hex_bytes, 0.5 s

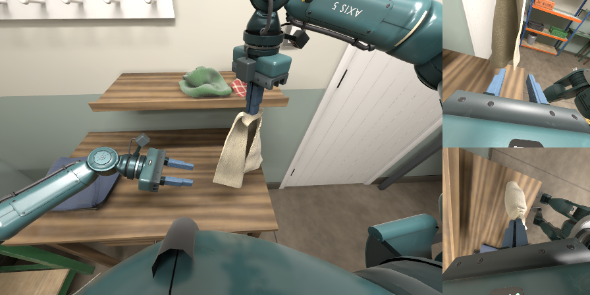R 74 213 338, 0 100 0, 58 0 -82, 3. L -94 392 274, 93 37 8, 8 -1 -100, 45. Base. Head -12 46. Camera 1402, 0 72 70, 100 0 0

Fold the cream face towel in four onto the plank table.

800800800800800800FC67DF8229177FB8C4807969800800800800800
